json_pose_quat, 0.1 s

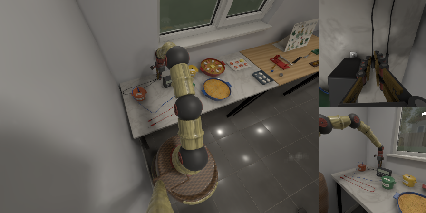R 785 -149 74, 6 2 -100, 99 12 6, 9. Camera 46 163 887, 46 -20 -87, -39 -92 0
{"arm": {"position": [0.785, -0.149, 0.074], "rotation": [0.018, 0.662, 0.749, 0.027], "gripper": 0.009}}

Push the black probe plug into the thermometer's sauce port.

{"arm": {"position": [0.760, -0.125, 0.078], "rotation": [0.065, 0.591, 0.800, 0.086], "gripper": 0.000}}
